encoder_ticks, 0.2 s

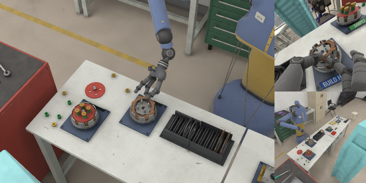R joints 105 54 -120 117 -23 -39 -117, 900 -227 117, 82 20 -53, -9 -88 -46, 43, tips 0 -2 173, 15 103 172, -15 25 175. Torso joints 593. Base. Camera 1785 642 1749, -42 -45 -79, -71 71 -3
3242,2659,680,3381,1788,1606,716,43,0,-2,173,15,103,172,-15,25,175,593,0,0,2048

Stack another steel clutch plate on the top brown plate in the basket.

3246,2674,682,3403,1782,1598,717,43,0,-3,173,15,103,172,-15,24,175,593,0,0,2048
